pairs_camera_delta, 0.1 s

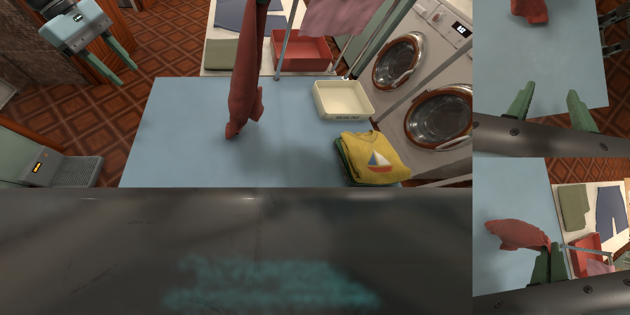R 49 -297 280, -19 -16 97, 1 -99 -16, 3. L -278 -210 390, 37 50 78, -33 86 -39, 50. Base. Head 0 63. Camera 1321, 0 -45 -89

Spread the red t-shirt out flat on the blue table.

R: position x=+18 y=-11 z=-20 rotation rx=+2.9 ry=+3.9 rz=+0.9 grip=-3 | L: position x=+5 y=-2 z=+1 rotation rx=-1.5 ry=+1.3 rz=-6.3 | base forward=+0 left=+0 turn_left=+0.0
